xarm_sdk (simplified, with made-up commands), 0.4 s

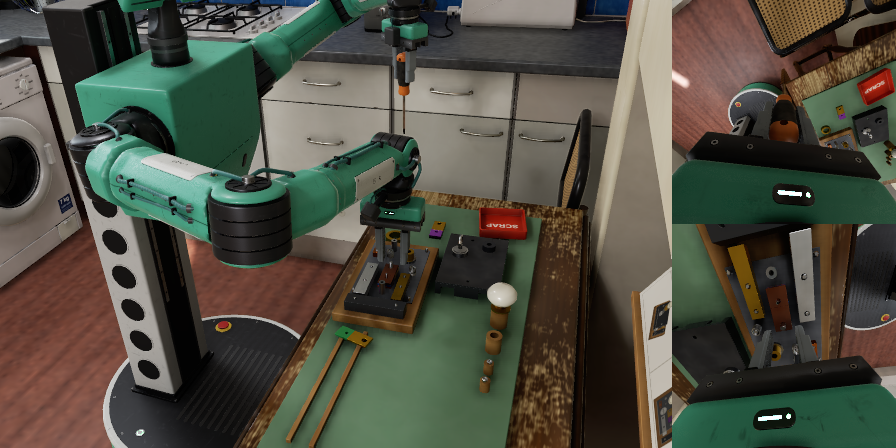R 516 -64 813, 0 0 -100, -100 -4 0, 32. L 422 367 1022, 1 -1 -100, 81 -59 1, 31. Base. Camera 786 -1012 1469, -32 80 -51, 94 35 -5
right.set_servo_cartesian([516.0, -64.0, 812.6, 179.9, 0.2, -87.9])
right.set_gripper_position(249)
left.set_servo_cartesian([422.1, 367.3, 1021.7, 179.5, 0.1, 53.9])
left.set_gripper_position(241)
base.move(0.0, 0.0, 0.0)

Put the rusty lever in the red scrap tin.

right.set_servo_cartesian([516.0, -63.4, 803.1, 180.2, -0.1, -87.9])
left.set_servo_cartesian([421.9, 367.3, 1022.2, 179.5, 0.1, 53.9])
left.set_gripper_position(0)
base.move(-0.1, 0.0, 0.0)
